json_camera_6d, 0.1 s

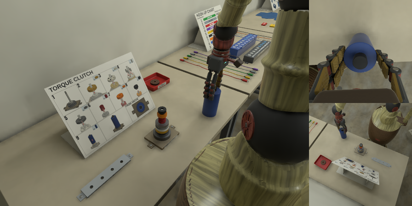R 266 -52 907, 1 80 60, 66 -46 60, 67. Base. Camera 638, -2 -80 -60
{"arm": {"position": [0.266, -0.052, 0.907], "rotation": [-0.754, -0.385, 0.532, 0.656, -0.459, 0.599], "gripper": 0.067}, "base": [0.000, 0.000, 0.000]}

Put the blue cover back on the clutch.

{"arm": {"position": [0.257, -0.074, 0.884], "rotation": [-0.755, -0.385, 0.531, 0.656, -0.460, 0.599], "gripper": 0.057}, "base": [0.000, 0.000, 0.000]}
